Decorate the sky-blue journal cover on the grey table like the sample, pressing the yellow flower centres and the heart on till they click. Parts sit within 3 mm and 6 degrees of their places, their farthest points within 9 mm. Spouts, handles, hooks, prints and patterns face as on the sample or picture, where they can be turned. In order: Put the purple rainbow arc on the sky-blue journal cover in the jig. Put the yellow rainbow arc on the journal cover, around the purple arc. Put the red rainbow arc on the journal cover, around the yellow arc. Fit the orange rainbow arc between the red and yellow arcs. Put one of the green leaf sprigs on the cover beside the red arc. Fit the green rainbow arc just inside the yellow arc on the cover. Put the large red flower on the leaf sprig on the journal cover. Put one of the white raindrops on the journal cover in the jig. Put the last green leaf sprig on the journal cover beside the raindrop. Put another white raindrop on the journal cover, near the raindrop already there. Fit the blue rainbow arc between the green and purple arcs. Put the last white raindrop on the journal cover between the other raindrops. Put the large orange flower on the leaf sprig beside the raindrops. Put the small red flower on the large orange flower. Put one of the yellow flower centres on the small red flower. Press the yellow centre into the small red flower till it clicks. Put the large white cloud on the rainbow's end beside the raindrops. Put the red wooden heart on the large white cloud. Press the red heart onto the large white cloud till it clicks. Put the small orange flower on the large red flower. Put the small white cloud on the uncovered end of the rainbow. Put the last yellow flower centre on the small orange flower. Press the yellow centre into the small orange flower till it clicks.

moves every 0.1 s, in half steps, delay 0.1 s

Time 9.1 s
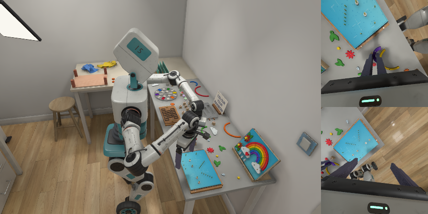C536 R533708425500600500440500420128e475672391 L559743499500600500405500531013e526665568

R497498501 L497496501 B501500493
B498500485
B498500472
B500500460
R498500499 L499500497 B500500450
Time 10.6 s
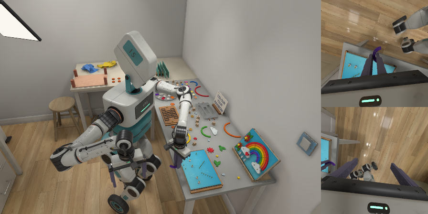C536 R462707393500600500406500467128e398672396 L525743440500600500439500579013e538665516

B500500451
B500500461
R503500499 L502500501 B500500472
B500500483
R504500501 L502500501
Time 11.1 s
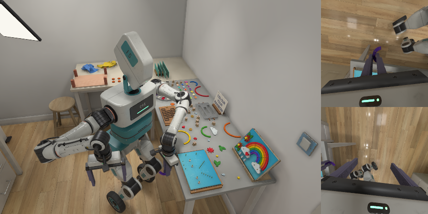C536 R442707392500600500402500482128e376672406 L511743429500600500451500587013e535665500

hold
hold
hold
hold
L506500502500496500500
L517500505500488500500
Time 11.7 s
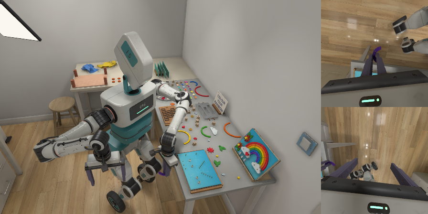C536 R442707392500600500402500483128e375672407 L511743429500600499452500588013e535665499

L540500512500472500500
L564500518500456500500
L583500524500444500500
L592500527502438501500
L596500528502436501500
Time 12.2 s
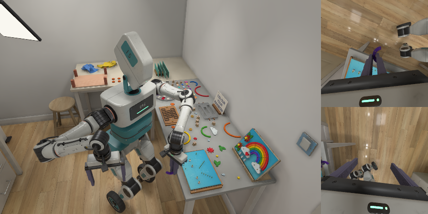C536 R442707392500600500402500483128e375672407 L524743432500600499427500568013e542664505

L594500527500436500500
L594500527501436498500
L594498527501436498500
L588502527501438498500
L580506525500444500500
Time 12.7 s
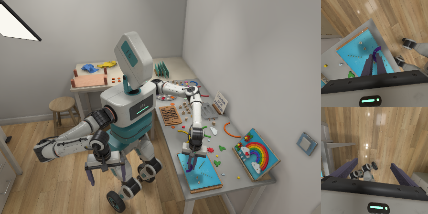C536 R442707392500600500402500483128e375672407 L550743440500600500401500514013e551664514

L561514519500458500500
L541520511501474498500
L520524504501488498500
L506524502500496500500
L502520501
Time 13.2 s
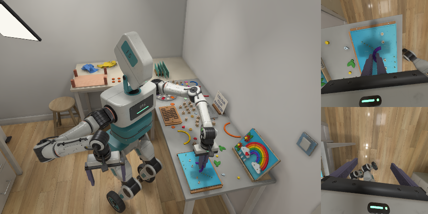C536 R442707392500600500402500483128e375672407 L564747444500600500402500479013e555667517

L500514500
L500508500
hold
hold
hold
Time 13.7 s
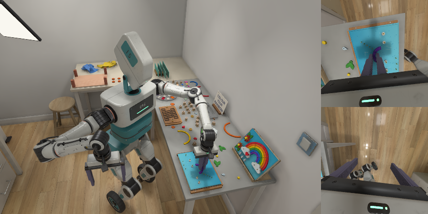C536 R442707392500600500402500483128e375672407 L564750444500600500402500479013e555668517

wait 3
L500504500500498500500
L501508498
L501514498
L500518500
L500520500
L500516500
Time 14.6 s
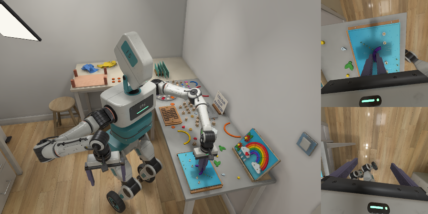C536 R442707392500600500402500483128e375672407 L564753444500600500402500478013e555670517

L500512500
L500506500500500500510
L500502500500500500505
hold
hold
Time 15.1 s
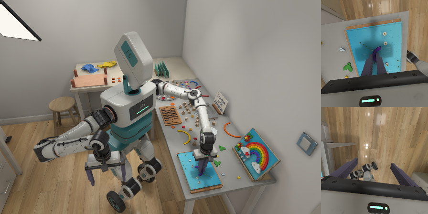C536 R442707392500600500402500483128e375672407 L564756444500600500402500478013e555671517

hold
hold
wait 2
L500494500
L500486500
L499470502e497476501
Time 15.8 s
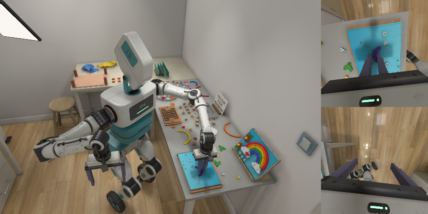C536 R442707392500600500402500483128e375672407 L564755444500600500402500478018e555671517

L498458506500500500505
L497456522
L494464546
L494476574
L492488594500498500500
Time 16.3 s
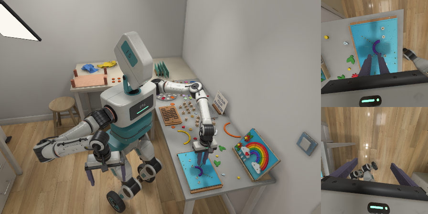C536 R442707392500600500402500483128e375672407 L563745451500600500402500478023e558663523

L489498603
L488500605
L490500608
L488500607501498503500
L488500605
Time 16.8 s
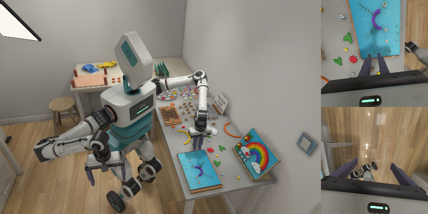C536 R442707392500600500402500483128e375672407 L561744480501600499403500477023e566656549

L490502606504498501500e501494597
L490502608e495498597
L490500606502498501500
L491502604e488530607
L491504598e484546604
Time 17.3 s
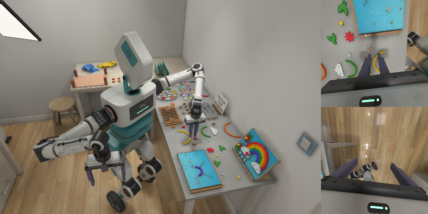C536 R441707392500600500402500483128e375672407 L557744508500600499403500475023e566656578

L494514580
L496526560e485540554
L498532535504498499500e496536528
L500532515
L501528503
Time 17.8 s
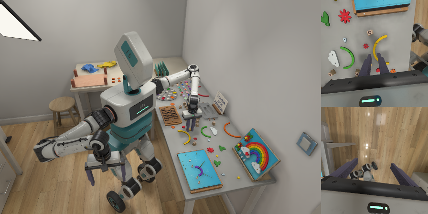C536 R441707392500600500402500483128e375672407 L556750525500600500403500474023e563667598

L500522500500500500500
L500514500
L500506500
hold
hold
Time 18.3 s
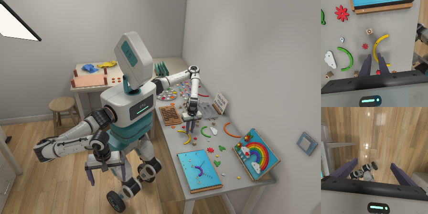C536 R442707392500600500402500483128e375672407 L556754525500600500403500474023e563669597

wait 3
L502506501
L503512499
L500522500499500502500
L498530499
L500530500
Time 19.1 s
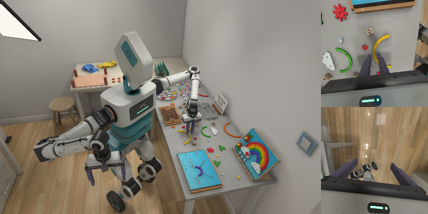C536 R442707392500600500402500483128e375672407 L556757525500600500403500474023e564670597

L500524500
L500516500e502514501
L500508500e501514504
hold
hold
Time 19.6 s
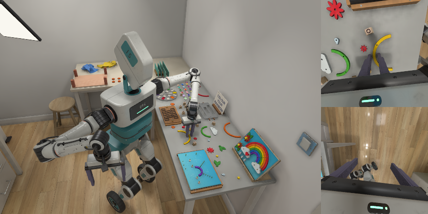C536 R442707392500600500402500483128e375672407 L556762525499600500403499474023e564673596

hold
L501500498500500500477
hold
L500500500
hold
hold
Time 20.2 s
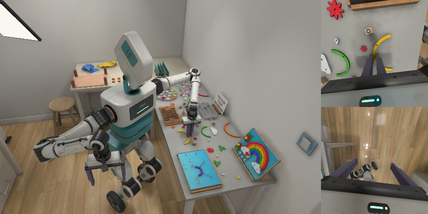C536 R442707392500600500402500483128e375672407 L556762524499600500403499474012e565673596

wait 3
L500494500
L500486500
L501470498
L502456494
L505448476
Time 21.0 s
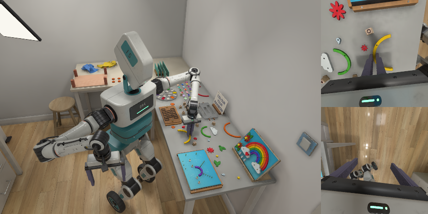C536 R442707392500600500402500483128e375672407 L556759524500600500403500474011e564673597

L510444455
L516450428501502498500
L520460408e522462408
L521476398500502500500e519468399
L524488396e512480399
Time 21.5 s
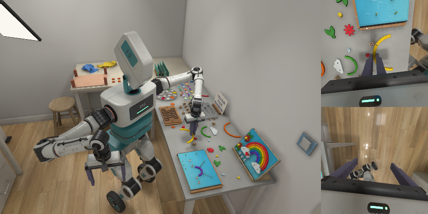C536 R442707392500600500402500483128e375672407 L559745510500600500403500475011e568665583

L523496398498502499500
L523500398498502499500
L524500396498502499500
L524502396
L525502399498502499500
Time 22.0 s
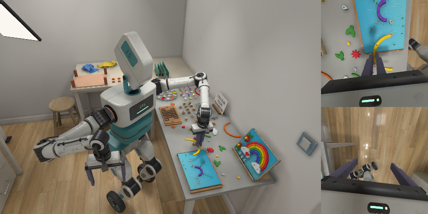C536 R442707392500600500402500483128e375672407 L566744481499600501403500477011e569663555

L525502399
L524502401499502497500
L523504407
L519510424
L517518447
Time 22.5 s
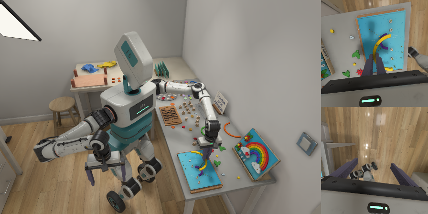C536 R442707392500600500402500483128e375672407 L571744454499600501402499478011e562668527

L511522472
L505524489
L505518497498502499500
L502514501
L501510503
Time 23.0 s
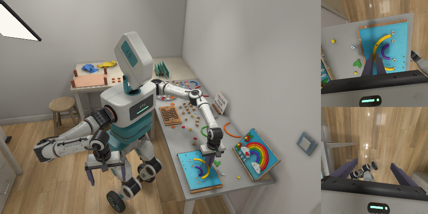C536 R442707392500600500402500483128e375672407 L574749446500600500402500479011e557673519

hold
L500500500
hold
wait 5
L502504501
L503508499
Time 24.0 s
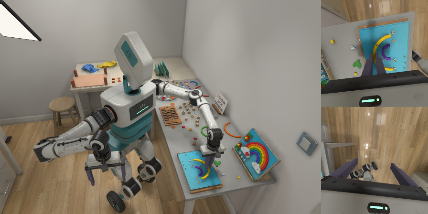C536 R442707392500600500402500483128e375672407 L574750446500600500402500479011e557673519

L503514499
L500518500501502498500
L500520500
L500518500500500500500
L500512500
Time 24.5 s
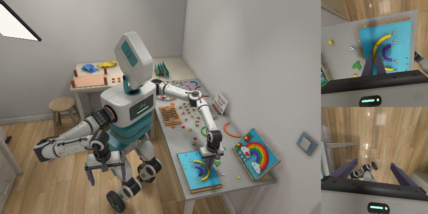C536 R442707392500600500402500483128e375672407 L574754446501600500402501480011e557675518

L500506500500500500510
L500502500500500500505
hold
hold
hold
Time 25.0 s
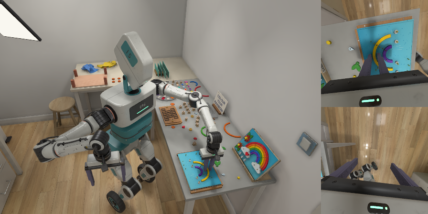C536 R442707392500600500402500483128e375672407 L574756446500600500402500480017e557676518

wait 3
L500494500
L500486500
L500470500
L501458504500498500507
L502456521500490500500
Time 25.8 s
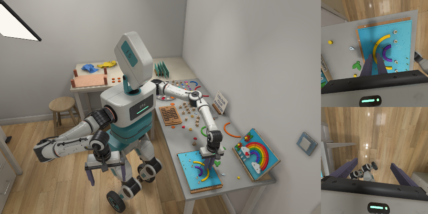C536 R442707392500600500402500483128e375672407 L574752446500600500402500480016e557675519

L503462543500482500500
L506476569500470500500e534464571
L508490590500460500500e538466587
L508496601499456502500
L510500604501454503500
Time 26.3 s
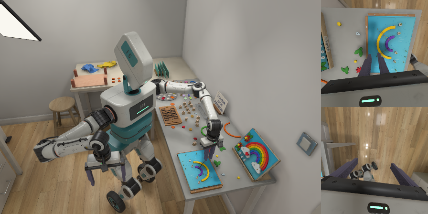C536 R442707392500600500402500483128e375672407 L575744460501600500409501459023e564666534

L509500605501454503500
L507500605502454501500
L508500603502454501500
L510500604502454501500
L510500604502454501500
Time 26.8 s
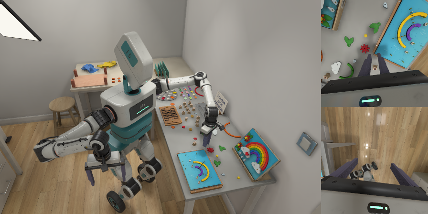C536 R441707392500600500402500483128e375672407 L578744489501600499435500424023e570663562

L510502604501454503500e487502596
L510502604502454501500
L510500604502454501500
L507500605502456501500
L510500604502456501500
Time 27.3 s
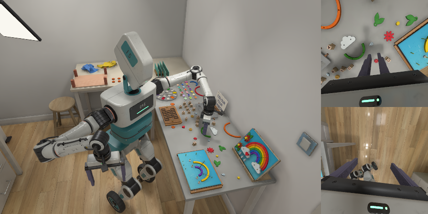C536 R441707392500600500402500483128e375672407 L580744517500600500474500404023e566665590

L510500604502454501500
L510500604502454501500
L509500605502454501500
L508500603502454501500
L508500603502456501500
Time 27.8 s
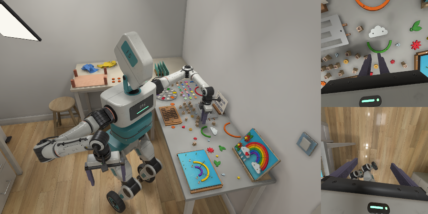C536 R442707392500600500402500483128e375672407 L583744546500600500517499401023e553677615

L510500604502456501500
L512500604502454501500e438558544
L510500604502454501500e444552533
L510500604502456501500e444530531
L509500605503454499500e447506528
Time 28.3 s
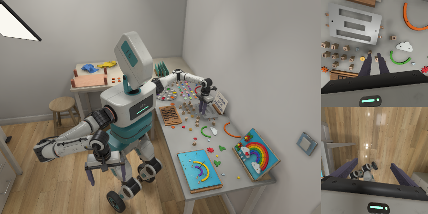C536 R442707392500600500402500483128e375672407 L585744574500600499557499418023e536692629

L510500604503454499500e450490526
L510500604502454501500e452482525
L510500604502456501500e461480519
L510498604502456501500e466486515
L510498604503454499500
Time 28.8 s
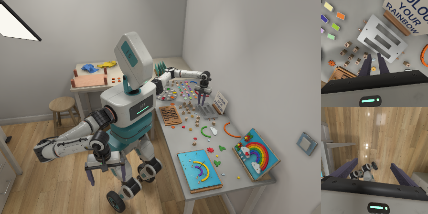C536 R441707392500600500402500483128e375672407 L587744603499600500586500450023e522691636

L510500604503454499500
L510500602501454498500
L510502604500454500500e493500502
L510500604502454501500e503502499
L510500604502456501500e509500497
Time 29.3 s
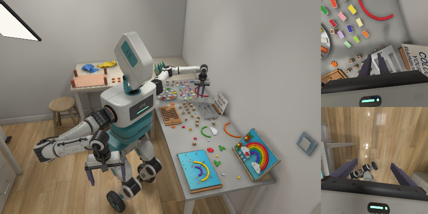C536 R441707392500600500402500483128e375672407 L590744631500600499600500491023e516690638

L510500604503456499500
L510500602503456499500
L509502599502456501500
L511504593502458501500
L510514574503468499500
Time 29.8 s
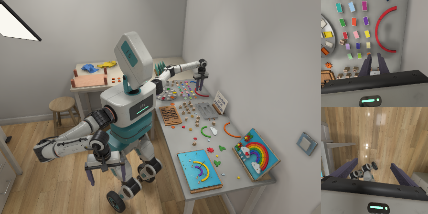C536 R441707392500600500402500483128e375672407 L592744659499600499594501534023e522687636

L507526552503478499500
L504532528504488499500
L503532511
L503526503
L502520501500500500500
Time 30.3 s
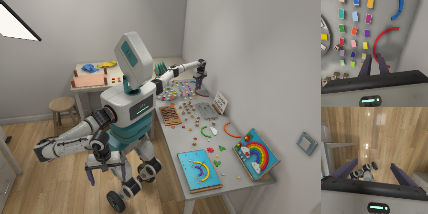C536 R442707392500600500402500483128e375672407 L593751671500600500586500551023e529686633

L503512499
hold
hold
hold
L499506497e494512500
L497512495501500498500
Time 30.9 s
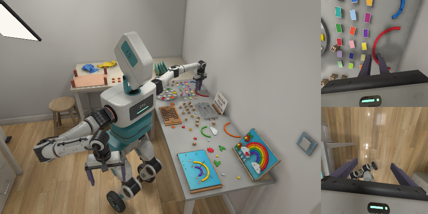C536 R442707392500600500402500483128e375672407 L594754671500600500586500551023e529687633

L499522496
L501528498
L500528500
L500522500
L499514502
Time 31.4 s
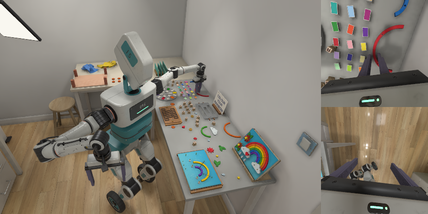C536 R442707392500600500402500483128e375672407 L593760671500600500586500551023e528690633

L500506500
hold
L500502500
hold
L500500500500502500477
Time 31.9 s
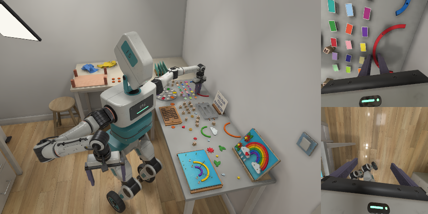C536 R441707392500600500402500483128e375672407 L593762671500600500586500551023e528690633

hold
hold
hold
hold
hold
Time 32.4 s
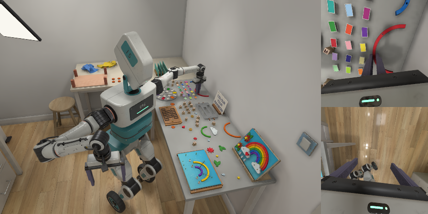C536 R442707392500600500402500483128e375672407 L593762671500600500587500550011e528690633

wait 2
L500494500
L500486500
L499468496
L497454489500504500500
L492446464499514502500
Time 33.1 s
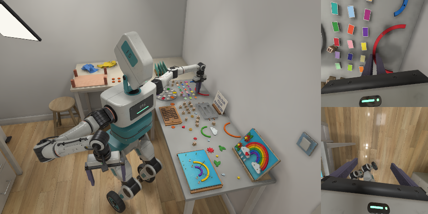C536 R442707392500600500402500483128e375672407 L593757670501600500587499550011e527689634

L487446440499526502500
L483452419500536500500e453508517
L482460402498540499500e460514513
L483476394497544501500e470502509
L483490392497546503500e477488507
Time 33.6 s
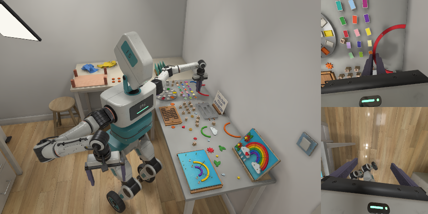C536 R441707392500600500402500483128e375672407 L589744650501600501597499522011e517689638

L483498392497546501500
L486500391497546501500
L488502390497546501500
L490502390497546501500e514504496
L490502392497544501500e521506494
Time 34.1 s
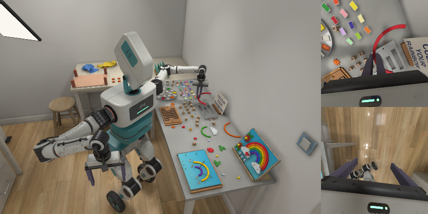C536 R442707392500600500402500483128e375672407 L585743621500600501598500479011e513687639

L490500392497544501500e528502492
L492500391497546501500
L492500391497546501500
L491502393497544501500
L493500393498544499500
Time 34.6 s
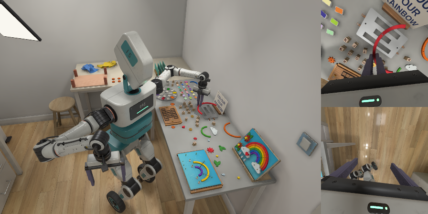C536 R442707392500600500402500483128e375671407 L583743592500600500580500440011e522686636

L496500392498544499500
L495500394500544500500e568492463
L495500394500546500500
L498498393498546499500
L498498393497544501500
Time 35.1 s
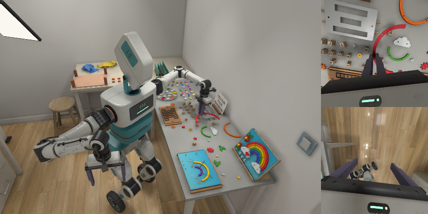C536 R442707392500600500402500483128e375672407 L581743562500600501548501412011e540683627

L497500394497544501500
L498500393498544499500
L498500393498544499500
L498500393500544500500e555480417
L497500394500544500500
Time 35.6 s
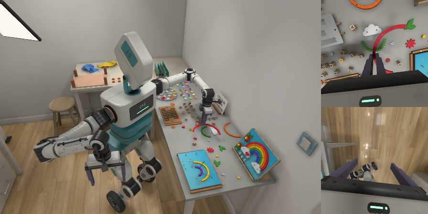C536 R442707392500600500402500483128e375672407 L581743533499600500508500400011e559679607

L497498394498544499500
L498500393498546499500
L500500393498546499500
L497500394498544499500
L497500394498544499500
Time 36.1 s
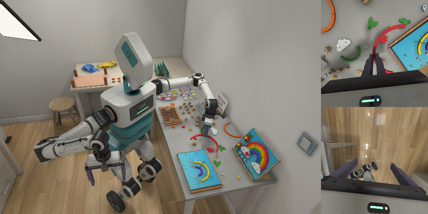C536 R442707392500600500402500483128e375672407 L580743504499600501465500406011e570675580

L497500394498544499500
L495500394498544499500
L495500394499544497500
L495500394499544497500
L497500396498544499500
